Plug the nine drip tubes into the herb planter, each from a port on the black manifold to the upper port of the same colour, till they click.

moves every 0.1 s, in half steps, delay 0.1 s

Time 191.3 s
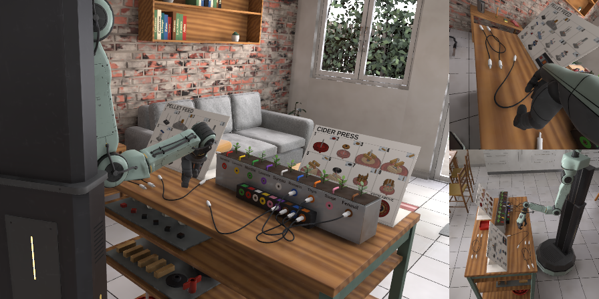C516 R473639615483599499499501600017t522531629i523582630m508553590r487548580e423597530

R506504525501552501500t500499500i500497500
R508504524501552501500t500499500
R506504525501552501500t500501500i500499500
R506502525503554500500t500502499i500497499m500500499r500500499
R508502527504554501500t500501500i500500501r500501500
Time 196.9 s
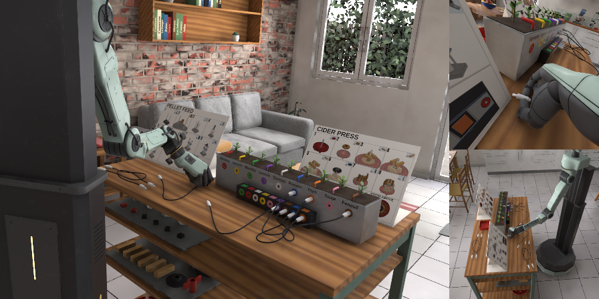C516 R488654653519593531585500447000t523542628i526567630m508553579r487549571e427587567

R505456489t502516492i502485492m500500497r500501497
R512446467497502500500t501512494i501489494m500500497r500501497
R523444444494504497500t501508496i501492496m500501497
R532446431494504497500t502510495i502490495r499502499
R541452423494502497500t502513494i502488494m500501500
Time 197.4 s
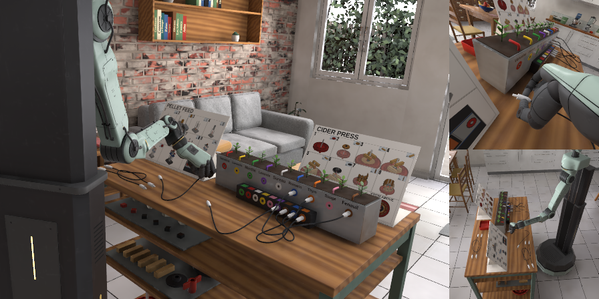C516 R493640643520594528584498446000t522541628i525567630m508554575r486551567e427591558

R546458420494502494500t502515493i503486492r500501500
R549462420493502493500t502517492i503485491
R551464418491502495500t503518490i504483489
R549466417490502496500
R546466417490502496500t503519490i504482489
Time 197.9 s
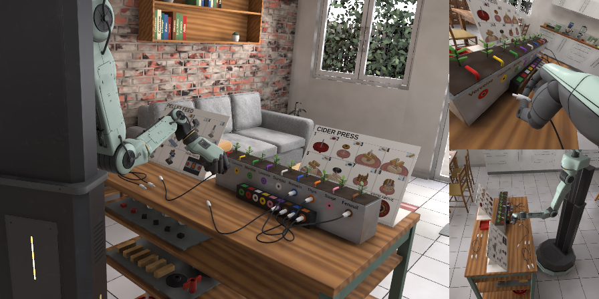C516 R507629620524595521583491445000t523542628i525567630m508554575r486552567e427595546

R542462418490502496500i504482490
R538456417490502499500
R534454416489502500500
R532452417487502499500
R532454420487504499500
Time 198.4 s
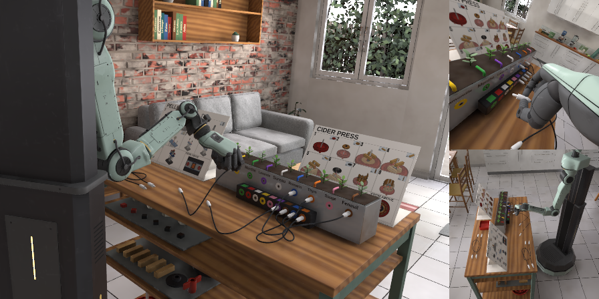C516 R517617596525596512583485446000t523542628i525566631m508554575r486552567e426596538

R532454420486506500500
R538460420486506500500
R548470421487508499500
R558494434490512496500
R567528456493514493500
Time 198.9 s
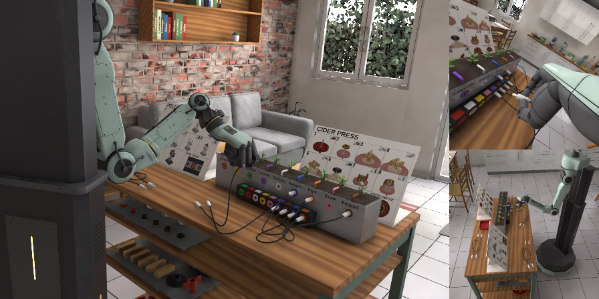C516 R530609575526597500579479442000t523542628i525566631m508554575r486552567e430596536

R566558483498514490500
R554578510503514489500
R537588527507514487500
R525592538510514487500
R514588541510514490500
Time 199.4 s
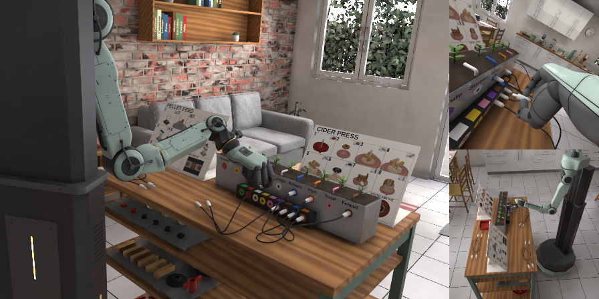C516 R544629577534594499568475431000t523542628i525566631m508554575r486552567e435595540

R504582537510512493500
R503568528508506494500
R503550517
R504532510
R504518507
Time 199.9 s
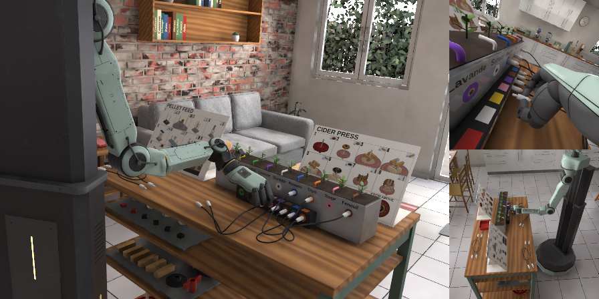C516 R545646583538592502563476426000t523542628i525566631m508554575r486552567e438593544

R504508504t502518490i503484490
Rt502514493i503487493m500500499r500500499
Rt501510496i501491496
hold
Rt502510495
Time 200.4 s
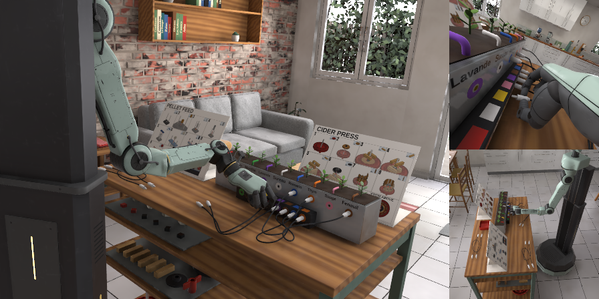C516 R546647584538593502563476426000t522541629i525567631m508554575r486552566e439593545

Rm500500501r500500501
hold
hold
hold
hold
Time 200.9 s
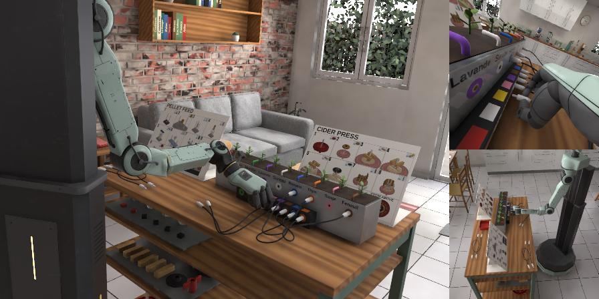C516 R546647584538593502563476426000t522541629i525567631m508554575r486552567e439593545

hold
R504502501504498496500
R509502503508496491500
R507500504507498493500
R507498507
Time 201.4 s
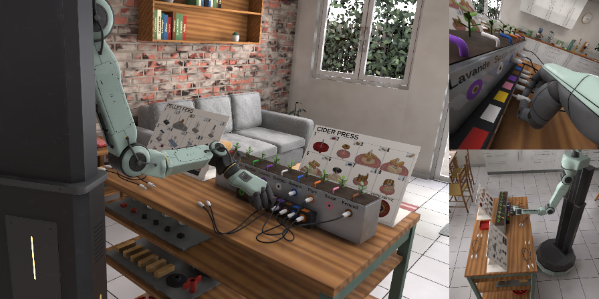C516 R547647584542591506563476426000t522541629i525567631m508554575r486552567e438593543

hold
Rt502511495i502491495
R503500503t503513494i503489493
Rt503515493i503487492
Rt503517492i502485491
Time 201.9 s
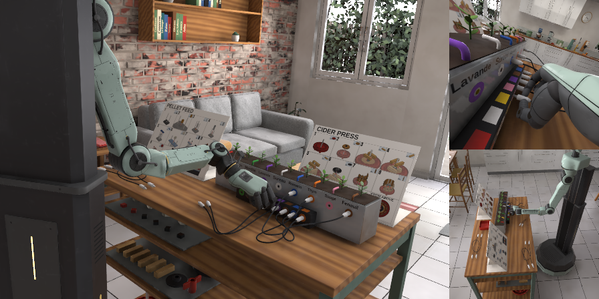C516 R548647585542591506563476426000t523542629i528567631m508554575r486552567e438593544

Rt503518490i500483489
Rt504519489i500482488
Rt505520488
hold
Ri504482489
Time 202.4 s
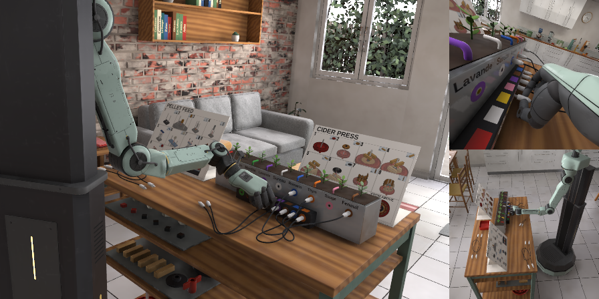C516 R548647585542590507563476426000t522542629i525566631m508554575r486552567e438593544

hold
R507500504500506500500
R512498511500514500500
R516498515500516500500
R516498515500514500500
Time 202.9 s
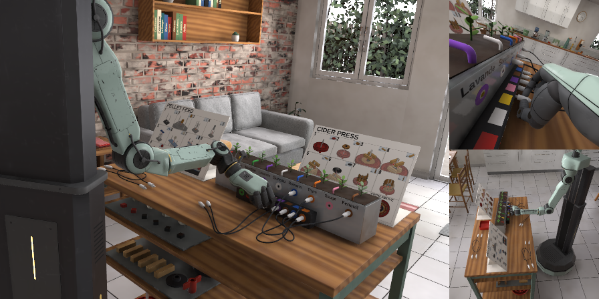C516 R549647586543590503557476421000t521542628i525566631m508554575r486552567e442591548

R517498514501510501500
R516498512
hold
hold
R506500503500494500500
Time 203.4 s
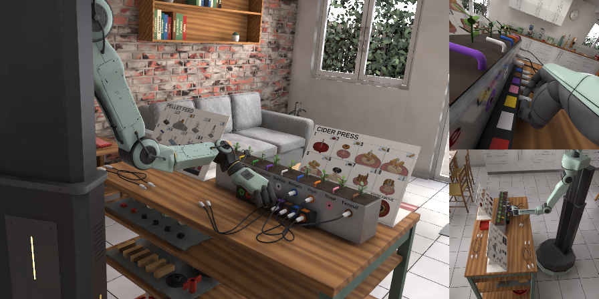C516 R550647587542591501554476419000t520542628i525567631m508554576r486552567e444590551

R498500496500486500500
R497500494500488500500
R498500496
hold
hold
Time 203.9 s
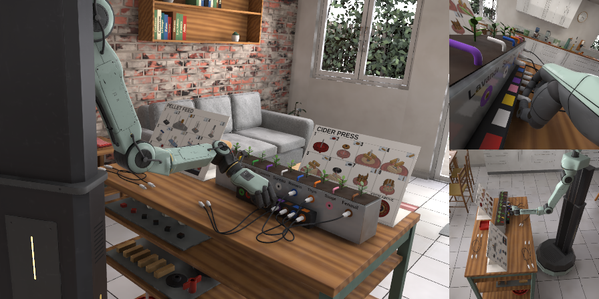C516 R549647587542591504560476424000t522542629i525566631m508554575r486552567e441592547

Rt503513494i502489494
Rt500502499i500498499
R498500496t500499500i500501500
hold
Rt500499500i500501500
hold
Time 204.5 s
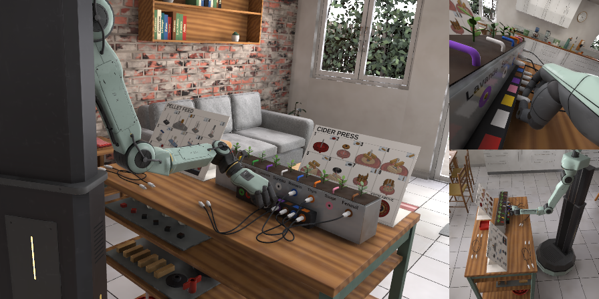C516 R549647586542591504560476423003t522539629i525568631m508554576r486552567e441592547

Rt500496499i500504499
R500502500t500492501i499511499m500499506r500498505
Rt500492499i498513499m500499507r500499506
Rt500497500i498511500m500500507r500499506
Rt500502499i499507500m499500507r500499506
Rt500503500i499504501m499499506r500498505
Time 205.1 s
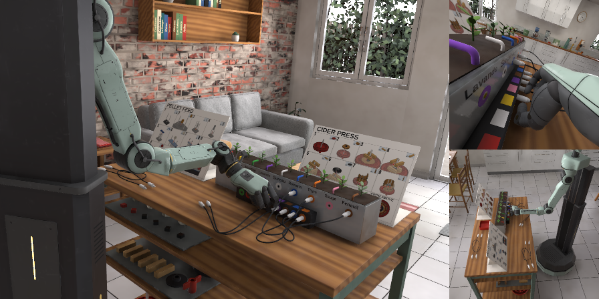C516 R549647586542591504559476423016t522532629i523581629m508553583r486550574e441592547

R497494500i499502501m500499505r500498504
R490478499i499501501r500499503
R483460498501496501500i500498501
R474444498501484501500i501496500
R466440498502472504500i501496500
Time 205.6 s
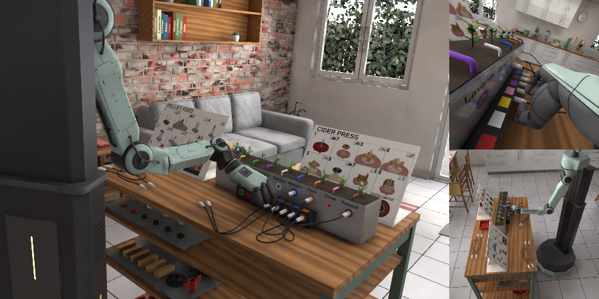C516 R546640586542591506562477425014t522534628i523582631m508552589r487548580e436594543

R453454500502460507500i500497500
R442472503503450508500
R428494503503448508500
R418508502502448510500
R417518500502448510500
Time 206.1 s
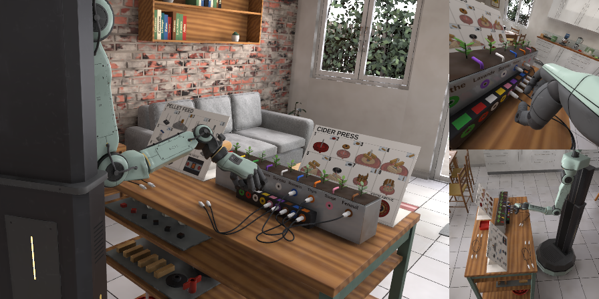C516 R530632587528593523589483457012t522534628i523578631m508552589r487548580e418598526

R421524502502448513500
R422526503499446513500
R424526507497446511500
R425524509499450510500
R432520510499452510500
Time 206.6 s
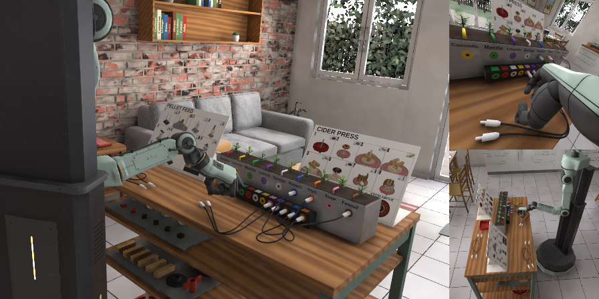C516 R507639588505596529600493506012t522534628i523578631m508552589r487548580e403597515

R444516507497460509500
R458512507496470507500
R472510503497478506500
R484508502499486504500
hold
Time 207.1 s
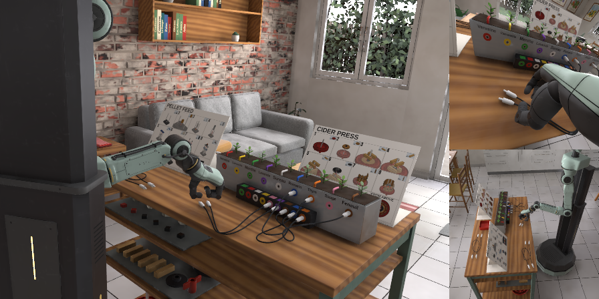C516 R494642589491596526594499535012t522534628i523578631m508552589r487548580e400596513

hold
R497508500497492503500
R494518503496484504500
R494526506494478503500
R493532504494476503500
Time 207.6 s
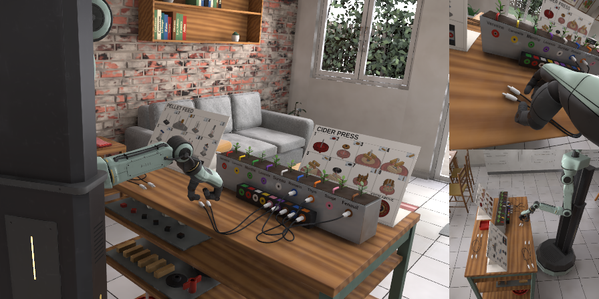C516 R492645590486597522590502544012t522534628i523578631m508552589r487548580e402597515

R494534503494482503500
R494532500497490503500
R487526496
R480520492
R471512489
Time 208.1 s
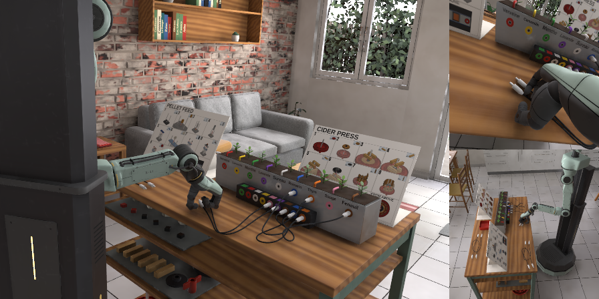C516 R490653590482597517584506554012t522534628i523578630m508552589r487548580e402597515

R466508489
R473508502
R482508516
R485508524
R485508527
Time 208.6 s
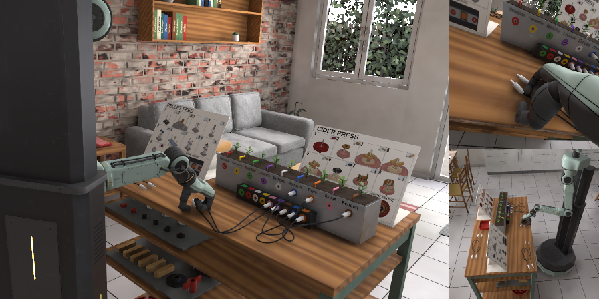C516 R484654590483597518584505554011t522534628i524576629m508552589r487548580e399596512

R489508520i499503503
hold
Ri499504504
Ri499505504
hold
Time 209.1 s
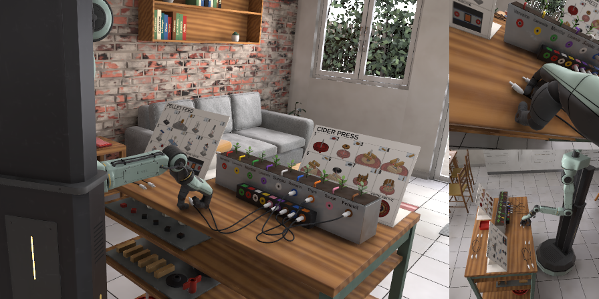C516 R482654593483597518584505554011t522534628i524576629m508552589r487548580e400596512

R497502503i499506504
R497490503
R500476497i499506504
R505462486i499504502
R511456474i500499499
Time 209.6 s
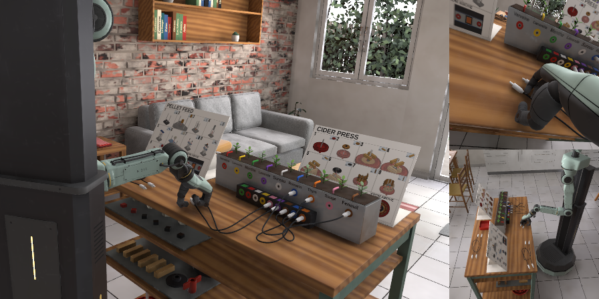C516 R482650593482597517584506554014t522534628i523582633m508552589r487548580e399596512

R512464473i501497497
R512474476i501496497
R508482483
R505490489i500499500
R503496494
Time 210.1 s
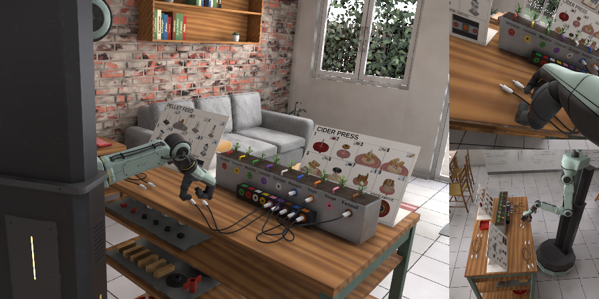C516 R485642587482597518584505554012t522534628i523578630m508552589r487548580e398596513

hold
hold
R509504514499506501500
R519506529496514504500
R532510545495522509500
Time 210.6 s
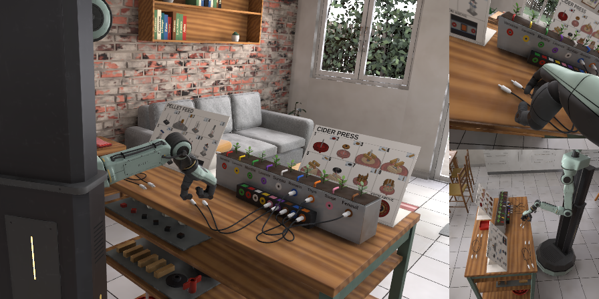C516 R486642588482597517586507551012t522534628i523578631m508552589r487548580e402597515

R541514553495528511500
R538528547495526511500
R529540536497518509500
R520542522499510504500
R516538510
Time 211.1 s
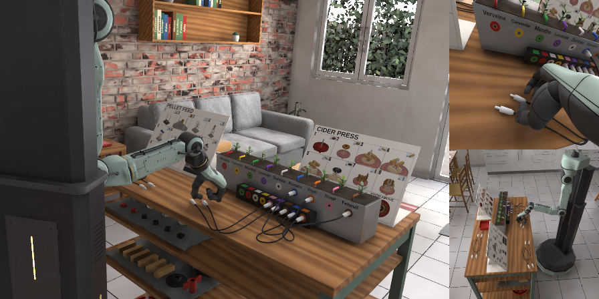C516 R495650600476595517593518532012t522534628i523578631m508552589r487548580e415598523

R513526504503500494500
R511512503504500490500
R507508501503500489500
R504506501503500489500i499504502
hold
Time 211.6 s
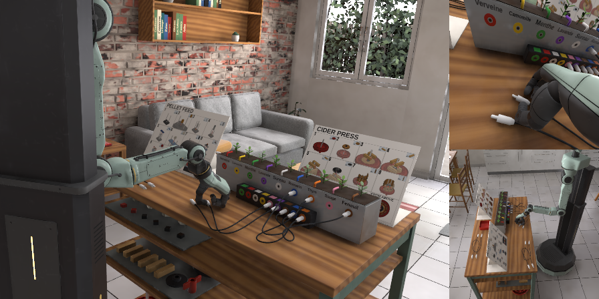C516 R499654601483597519594511532011t522534628i524575629m508552589r487548580e414598522

R501504499
Ri499505503
Ri499505503
Ri499506503
Rt500503500i500500502
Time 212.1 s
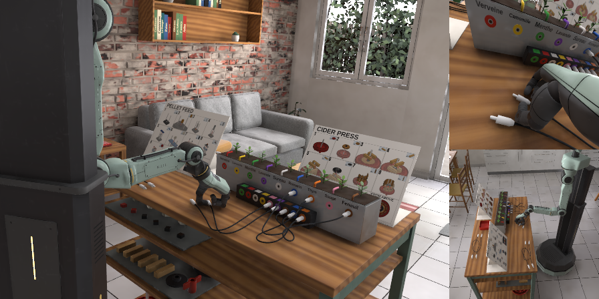C516 R499654601484597520594509532011t522534628i524576629m508552589r487548580e414598522

Rt500505500i500497501
Ri500496501
Rt500503500i500496501
R496506499t500502500i500496501
Ri501496501
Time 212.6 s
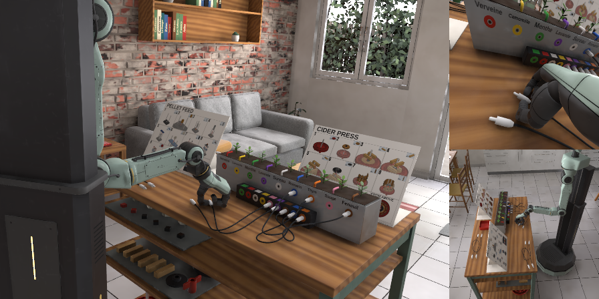C516 R500654602485597520594508532004t522539629i524572630m508552589r487548580e414598522

Rt500502500i501496500
R496506499t500500499i500499500
Rt501508496i501493496m500500498r500500498
Rt502515492i502487493m500499496r500500496
Rt502518491i503485491
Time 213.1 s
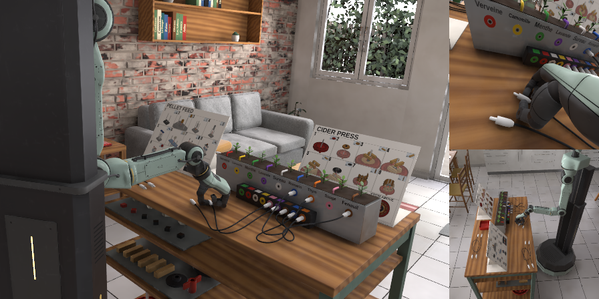C516 R499655602484597520594509532000t522541628i525568629m508552588r487548579e414598522

Rm500500496r500500496
Rt502517492i503484492m500500496r500500497
Rm500500496r500500497
Ri503484491m500500496r500501497
Rm500500496r500501497
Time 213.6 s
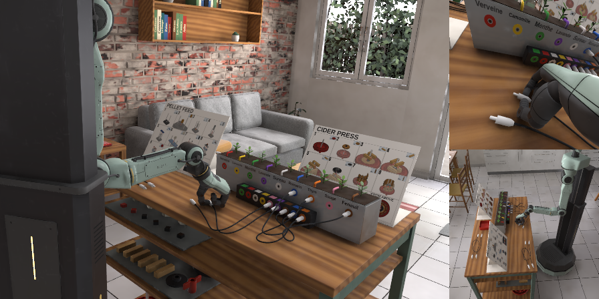C516 R499654601484597520594509532000t522543627i526568630m508552582r487548573e414598522

R497494500
R499476499t503517491m500501497r500501497
R506450497500504500500t503515492i503485491r500501497
R514428494501508499500t502511495i502489494m500501498r500501497
R524414490501512499500t502507497i502492496m500501498r500501498
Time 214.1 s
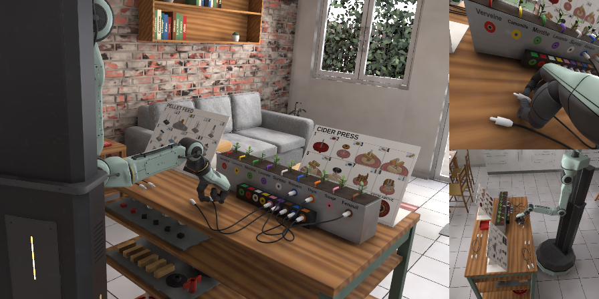C516 R500647601485597521595509530000t522543628i525568630m508553577r486550568e414598522

R529404487500516500500t502509496i502490495m500501498r500502499
R534400482499518501500t502512495i502488494m500501499
R538402478499518501500t502514493i502487492
R540404475500520500500t503516492i503485491m500500501
R543406475499520501500t503517491i503484490
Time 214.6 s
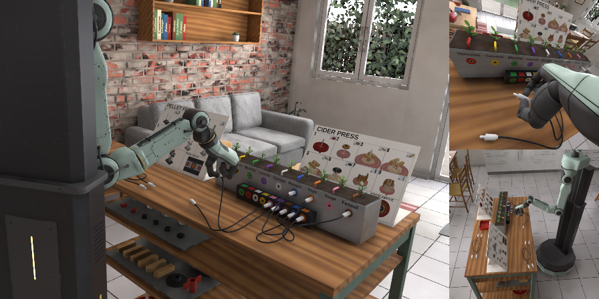C516 R509620596489597524599508514000t522543628i525568630m508554575r486552567e423597529

R547408471499520501500
R552412469499522501500t503518491i503482489
R557418463497524503500
R567426459497526503500
R577442454497530503500
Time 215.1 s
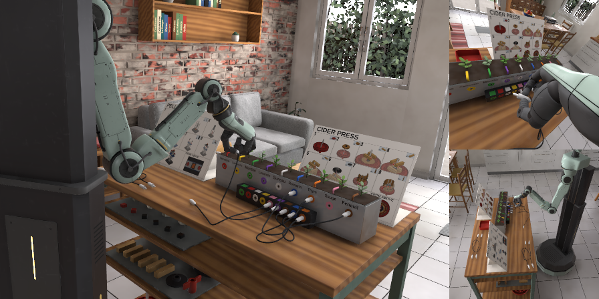C516 R524596588493597525599509492000t522543628i526567630m508554576r486552567e442593538

R584460450497532503500
R588482449499532501500
R589504450500532503500
R588524449500530503500
R585536449499528501500
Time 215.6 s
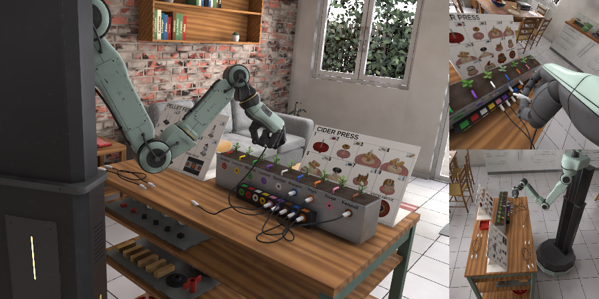C516 R548591574497596527592513463000t522543628i526567630m508554576r486552567e459586541

R581548450499528501500
R578554453501528501500
R574560455503526500500
R571566457501524499500
R568572460501524499500
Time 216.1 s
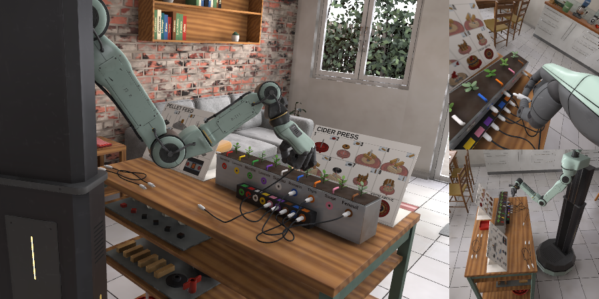C516 R570605561501596528579517441000t522543628i526567630m508554576r486552567e469582538

R566576460501526499500
R559576468501524499500
R550574476500518497500
R535566487500512497500
R518552498
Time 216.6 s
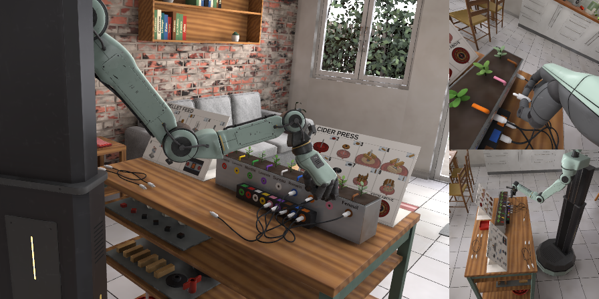C516 R587625553505596529566518427000t522543628i526567630m508554576r486552567e477576537

R507538507
R504522510
R503510506499502499500t504517492i502483490
Rt504513495i502487493m500501499
Rt503508497i500491495r500500499
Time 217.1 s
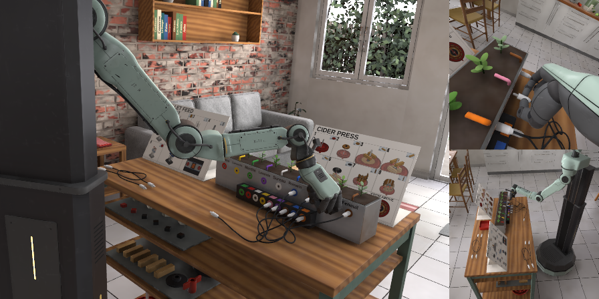C516 R589632554507596528564518426000t523543628i526567631m508554576r486552567e478575538

Rm500500499
Rr500499500
Rm500499501r500500501
hold
hold
